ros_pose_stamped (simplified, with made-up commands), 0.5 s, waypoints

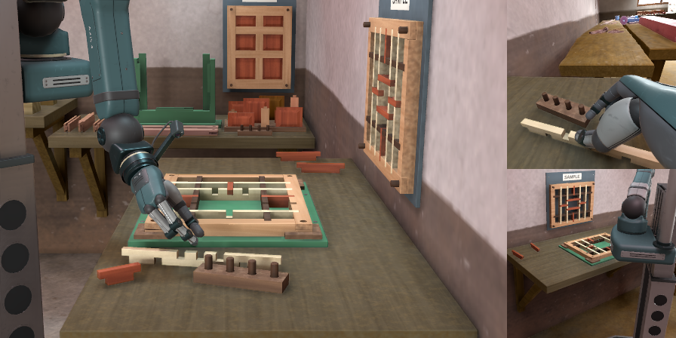R -46 -611 56, 39 -59 -71, -83 -55 0, 12, tips 15 28 124, 15 66 125, 6 44 74. Base. Camera -783 -1415 413, 72 66 -22, 68 -74 1
pose: {position: {x: -0.0463, y: -0.6110, z: 0.0559}, orientation: {x: 0.814, y: -0.437, z: 0.337, w: 0.180}}
gripper: {position: 0.0116}
thumb: {thumb_x: 0.0153, thumb_y: 0.0281, thumb_z: 0.1242}
index: {index_x: 0.0151, index_y: 0.0657, index_z: 0.1254}
middle: {middle_x: 0.0064, middle_y: 0.0437, middle_z: 0.0738}
base: {forward: 0.0000, left: 0.0000, turn_left: 0.000}

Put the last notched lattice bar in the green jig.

pose: {position: {x: -0.0472, y: -0.6020, z: 0.0268}, orientation: {x: 0.824, y: -0.432, z: 0.323, w: 0.171}}
gripper: {position: 0.0074}
thumb: {thumb_x: 0.0153, thumb_y: 0.0321, thumb_z: 0.1242}
index: {index_x: 0.0151, index_y: 0.0607, index_z: 0.1254}
middle: {middle_x: 0.0064, middle_y: 0.0438, middle_z: 0.0740}
